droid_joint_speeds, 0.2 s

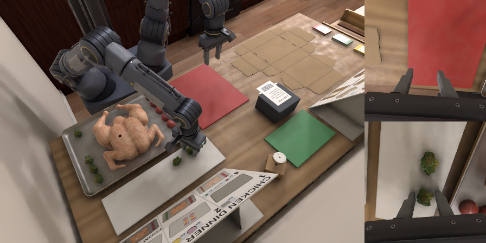R joints -34 66 -22 57 1 66 93, 584 21 23, 0 0 -100, -94 -34 0, 40. L joints -44 0 -53 115 -22 64 0, 341 315 138, 0 0 -100, 0 -100 0, 49. Torso joints 492. Base. Camera 904 -173 742, -50 28 -82, 56 82 -7

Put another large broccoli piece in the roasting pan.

[0.00, -0.01, 0.00, 0.01, 0.00, 0.00, 0.00, 0.69, 0.00, 0.00, 0.00, 0.00, 0.00, 0.00, 0.00, 0.56, 0.000, 0.000, 0.000, 0.00]
